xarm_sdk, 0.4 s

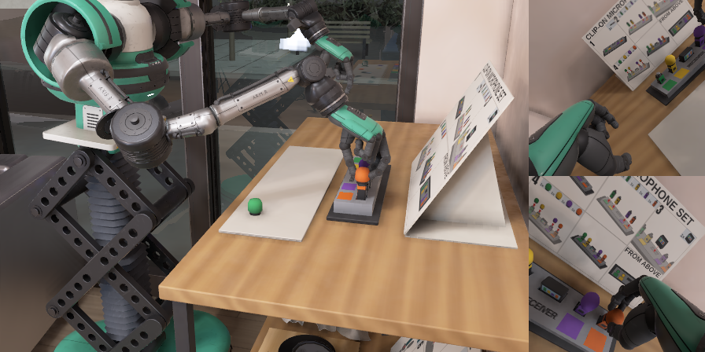R 635 -159 949, 2 2 -100, 100 1 2, 17, tips 12 29 124, 25 57 124, 5 65 125, -10 42 56, -22 42 51. L 511 257 1027, 1 0 -100, -98 17 -1, 28, tips 15 -17 124, 15 -77 125, 7 -43 74, -10 -40 66, -22 -39 60. Base. Camera 742 -1196 1312, -27 90 -34, 96 28 -1
right.set_servo_cartesian([635.3, -159.0, 948.6, 179.1, -1.1, 90.4])
right.set_gripper_position(151)
right.move_thumb(12.0, 28.9, 123.7)
right.move_index(24.6, 57.2, 124.3)
right.move_middle(5.2, 64.6, 124.9)
right.move_ring(-10.0, 42.4, 56.1)
right.move_little(-21.8, 41.9, 51.0)
left.set_servo_cartesian([511.1, 256.6, 1026.9, -179.6, -0.1, -100.0])
left.set_gripper_position(252)
left.move_thumb(15.4, -16.8, 124.2)
left.move_index(14.7, -77.2, 125.2)
left.move_middle(6.5, -43.3, 74.3)
left.move_ring(-9.7, -40.3, 66.0)
left.move_little(-21.7, -38.6, 59.8)
base.move(0.0, 0.0, 0.0)

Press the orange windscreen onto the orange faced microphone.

right.set_servo_cartesian([634.6, -160.6, 954.1, 180.1, -0.9, 90.4])
right.set_gripper_position(18)
right.move_thumb(18.2, 63.3, 108.8)
right.move_index(21.1, 44.1, 118.6)
right.move_middle(5.2, 45.8, 117.0)
right.move_ring(-10.1, 42.2, 56.1)
right.move_little(-21.2, 41.1, 51.1)
left.set_servo_cartesian([513.7, 255.8, 1026.0, -179.8, 0.0, -100.0])
left.set_gripper_position(250)
left.move_thumb(15.5, -16.9, 124.2)
left.move_index(15.2, -76.8, 125.2)
left.move_middle(6.5, -43.3, 74.4)
left.move_ring(-9.7, -40.3, 66.1)
left.move_little(-21.3, -38.6, 59.0)
base.move(0.1, 0.0, 0.0)
